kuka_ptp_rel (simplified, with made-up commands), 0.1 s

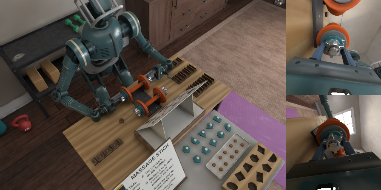R joints -6 40 -13 104 -52 71 3, 335 -133 80, 1 100 1, 9 -1 100, 52. L joints -6 26 -2 103 115 -83 1, 339 125 80, -1 -100 0, -8 0 100, 52. Torso joints 353. Base. Camera 1080 -575 1216, -46 40 -79, 68 73 -3

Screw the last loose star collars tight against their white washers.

R: PTP_REL {A1 0.01, A2 0.18, A3 -0.17, A4 0.01, A5 0.22, A6 -0.20, A7 1.04}
R: GRIP(42.9)
L: PTP_REL {A1 0.01, A2 -0.19, A3 0.12, A4 -0.04, A5 -0.11, A6 -0.18, A7 -1.18}
L: GRIP(42.6)
